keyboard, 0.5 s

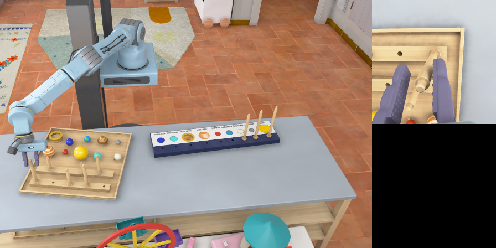R -551 1069 982, 5 91 -42, -99 0 -13, 28. Camera 1199, 3 65 76, 100 -5 0

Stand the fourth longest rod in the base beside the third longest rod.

> d4 f5 w1 x28
